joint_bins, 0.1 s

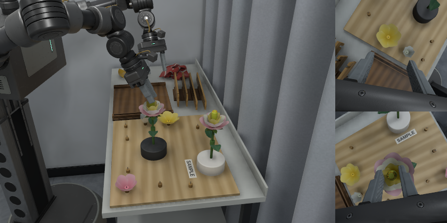R joints 119 16 -113 103 -66 -3 -7, 605 -114 253, 46 3 -89, 6 -100 0, 29. L joints 102 39 -90 111 -69 2 -68, 555 158 237, 27 -36 -89, -80 -60 0, 62. Torso joints 757. Camera 861 -1044 766, -18 84 -51, 98 21 -1

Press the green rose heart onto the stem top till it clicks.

128 128 128 128 128 128 128 66 128 128 128 128 128 128 128 143 128
